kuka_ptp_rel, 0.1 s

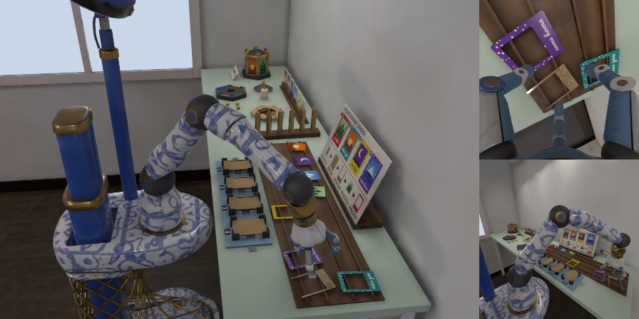R joints 36 29 -10 87 21 56 -4, 501 -320 69, 27 2 -96, 61 -78 15, 87, tips 0 -52 146, 45 26 147, -45 26 147. Torso joints 439. Base. Camera 206 -1128 895, 9 85 -52, 99 -11 0

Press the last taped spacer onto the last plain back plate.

PTP_REL {A1 1.02, A2 1.49, A3 0.59, A4 -1.71, A5 0.53, A6 0.67, A7 -1.80}
GRIP(87.5)
